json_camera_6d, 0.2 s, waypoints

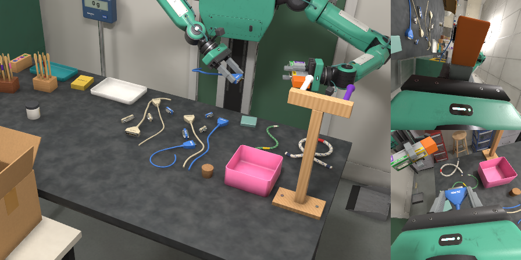R 143 -193 1734, 69 73 -2, -49 45 -75, 54. L 329 -206 1763, -100 -8 3, 5 -84 -54, 26. Camera 1003, 4 -84 -54
{"right": {"position": [0.143, -0.193, 1.734], "rotation": [0.534, -0.522, -0.665, -0.491, 0.449, -0.746], "gripper": 0.054}, "left": {"position": [0.329, -0.206, 1.763], "rotation": [-0.063, 0.536, -0.842, 0.049, -0.841, -0.539], "gripper": 0.026}}

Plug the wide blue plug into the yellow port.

{"right": {"position": [0.224, -0.217, 1.742], "rotation": [0.611, -0.631, -0.478, -0.119, 0.523, -0.844], "gripper": 0.044}, "left": {"position": [0.329, -0.206, 1.763], "rotation": [-0.062, 0.536, -0.842, 0.047, -0.841, -0.539], "gripper": 0.001}}
